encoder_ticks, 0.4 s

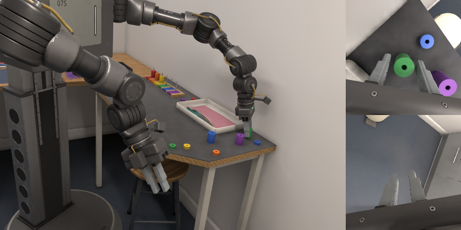R joints 93 24 -123 102 -46 -33 65, 608 -177 91, 52 5 -85, 84 10 53, 21. L joints 84 39 -119 62 -47 2 126, 654 445 28, 26 4 -97, 14 -99 0, 47. Torso joints 737. Base. Camera 918 -718 563, -44 81 -40, 85 52 10
3109,2325,652,3204,1524,1678,2789,21,3006,2490,698,2751,1518,2066,3485,47,737,0,0,2048

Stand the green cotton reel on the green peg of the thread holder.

3109,2325,652,3204,1524,1678,2789,21,3005,2489,698,2750,1518,2067,3485,23,737,0,0,2048
